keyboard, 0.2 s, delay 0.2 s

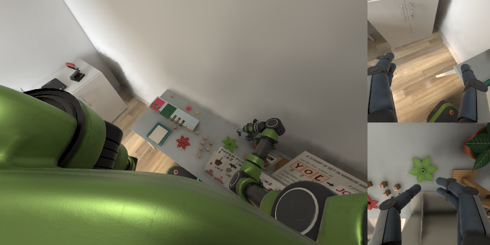R 417 813 280, 2 100 -2, 89 -3 -46, 29, tips 0 -24 146, 12 23 147, -12 22 146. L -621 743 263, -29 71 64, 90 -3 44, 126, tips 0 75 145, 12 -74 147, -12 -74 147. Base. Camera 1013, 0 90 43, 100 0 0

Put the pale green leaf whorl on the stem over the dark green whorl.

R> a8 f33 s1 q8
